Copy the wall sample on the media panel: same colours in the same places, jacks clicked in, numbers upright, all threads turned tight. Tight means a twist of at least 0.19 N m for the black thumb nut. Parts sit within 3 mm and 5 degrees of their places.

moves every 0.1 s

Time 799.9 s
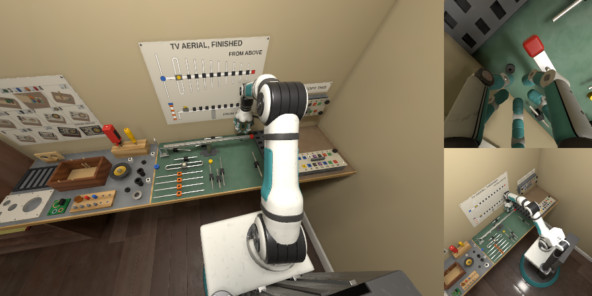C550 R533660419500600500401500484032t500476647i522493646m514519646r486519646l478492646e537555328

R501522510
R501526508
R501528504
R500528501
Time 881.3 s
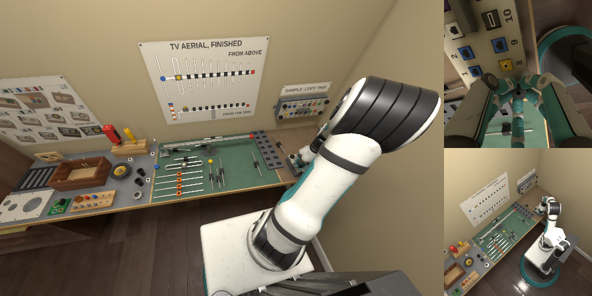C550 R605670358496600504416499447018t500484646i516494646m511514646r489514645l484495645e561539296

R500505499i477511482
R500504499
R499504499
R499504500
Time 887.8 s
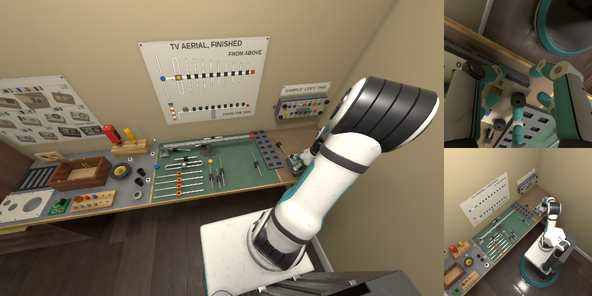C550 R608673354500600500404500528064t500460647i538488647m524533647r477532646l462487647e562539297

R514499497
R515499495
R513499492
R510499487r503494499
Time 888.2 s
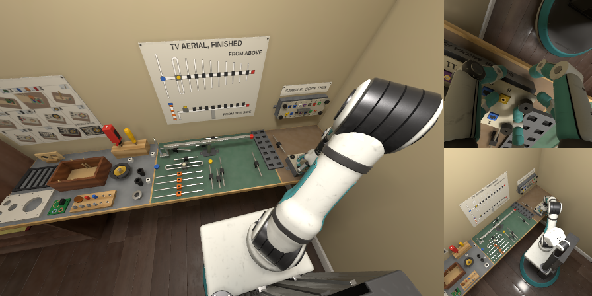C550 R614673352500600500404500528068t500460647i538488647m524533647r472537647l462488647e565540296

R506500484r506493499
R501500483
R495499485r508495499
R490499489r507498499
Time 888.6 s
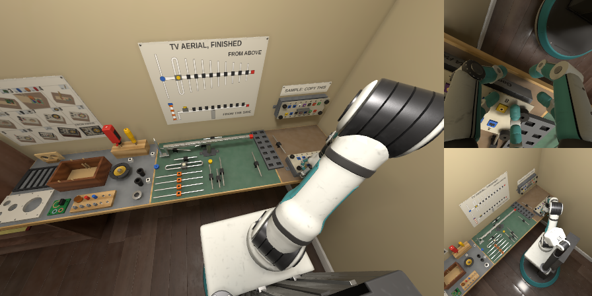C550 R615673347500600501404500529062t500460647i538488647m524533647r474527646l462488647e564539294

R486500494r505502499
R484501502r504505500
R484501507r502508501
R488500511r499512503
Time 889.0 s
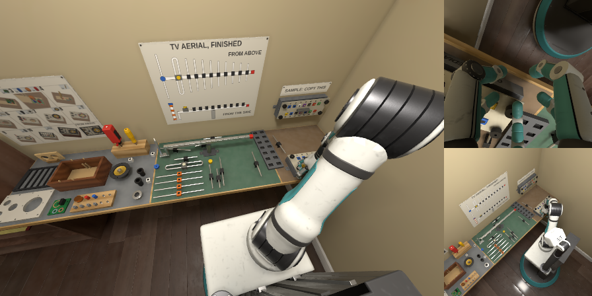C550 R610672347500600500404500528056t500460647i538488647m524533647r484523643l462488647e562538293

R493501513r495513504
R499501514r492513504
R504501513r489510504
R509499510r489505503
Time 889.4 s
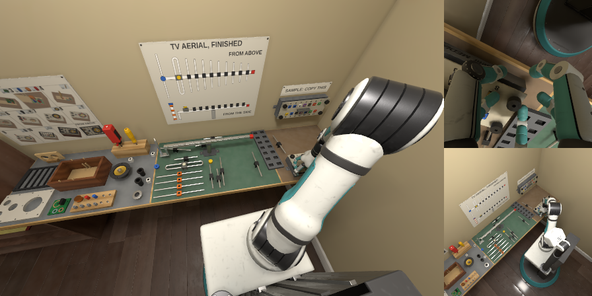C550 R609673352500600500404500528066t500460647i538488647m524533647r482539647l463488646e563539296

R512499505r491500501
R512500498r497499500
R512499494r499496499
R509499489r501494499
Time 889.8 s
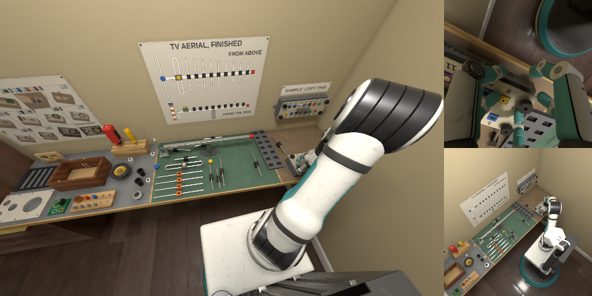C550 R613673352500600500404500528070t500460647i538488647m524533647r472541648l462488647e565540297

R506500485r504491499
R501500483r508490498
R496499484r510491498
R490499489r510493498
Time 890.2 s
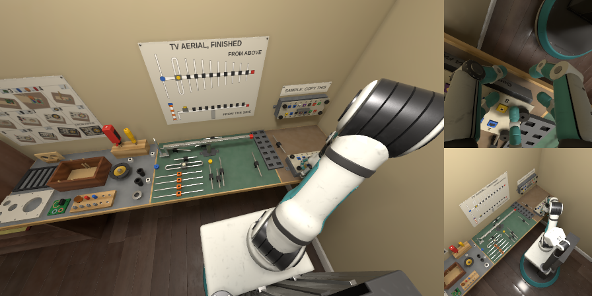C550 R615673347500600501404500529065t500460647i538488647m524533647r470529647l462488647e564539294

R485500494r508498499
R484500501
R484501507r503506501
R488501511r501511502
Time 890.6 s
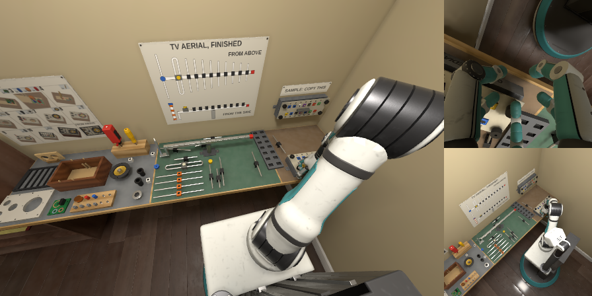C550 R610673347500600500404500529055t500460647i538488647m524533647r483520643l462488647e562538293

R492501513r498515504
R498501514r493516505
R504501514r490516505
R509501510r486510504
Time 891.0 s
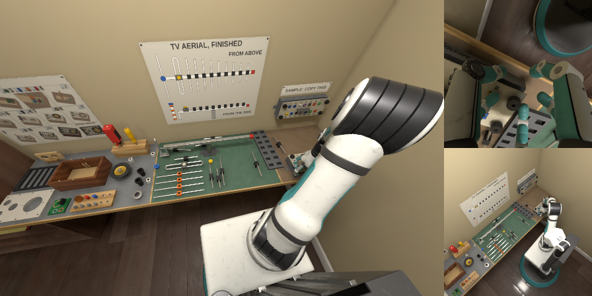C550 R608673351500600500404500528062t500460647i538488647m524533647r487534645l462488647e563539296

R512500506r487504502
R513500499r491499501
R512499494r497497500
R509500488r499495500
